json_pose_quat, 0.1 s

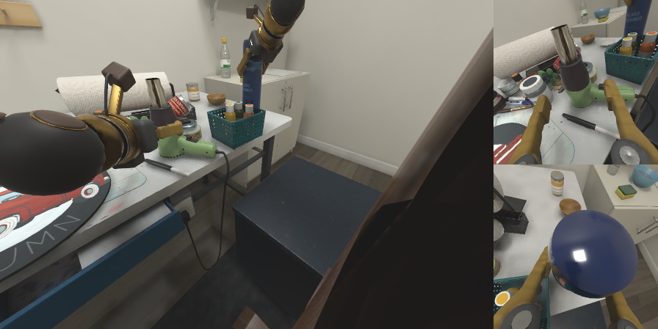R 550 -546 184, 69 -28 -67, -38 -93 0, 66. L 506 -174 105, 71 -63 -31, -66 -75 0, 88. Camera 146 -66 252, 53 -61 -59, -75 -67 1
{"right": {"position": [0.550, -0.546, 0.184], "rotation": [0.079, 0.897, -0.175, 0.399], "gripper": 0.066}, "left": {"position": [0.506, -0.174, 0.105], "rotation": [0.207, 0.758, -0.286, 0.548], "gripper": 0.088}}

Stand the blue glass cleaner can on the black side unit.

{"right": {"position": [0.487, -0.541, 0.196], "rotation": [0.080, 0.896, -0.176, 0.400], "gripper": 0.056}, "left": {"position": [0.505, -0.174, 0.105]}}
